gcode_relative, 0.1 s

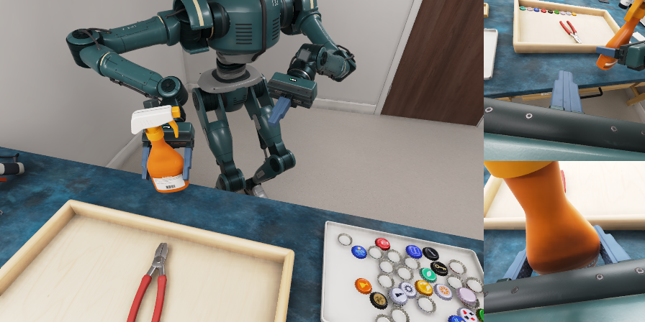R 493 -481 219, 71 -42 -57, -51 -86 0, 80. L 532 -218 301, 39 -80 -45, -90 -44 1, 0. Camera 973 -559 643, -66 38 -64, 50 87 0

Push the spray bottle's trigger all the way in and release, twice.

T1 G91 G1 X-9.9 Y-11.8 Z-0.1 A0.3 B0.0 C-4.2 S69.6
